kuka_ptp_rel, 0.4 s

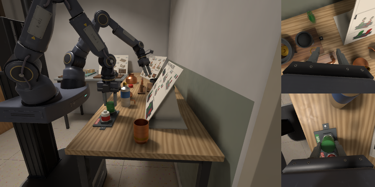R joints -29 39 -10 117 -23 33 137, 378 -79 64, 0 0 -100, 100 -9 0, 43. L joints -20 42 -56 87 47 48 104, 575 323 159, 37 -18 -91, -42 -91 0, 53. Torso joints 456. Base. Camera 581 -746 337, -6 95 -30, 100 6 0

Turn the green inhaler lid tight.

R: PTP_REL {A1 -4.01, A2 0.51, A3 -4.73, A4 0.20, A5 5.23, A6 -1.16, A7 13.38}
R: GRIP(33.4)
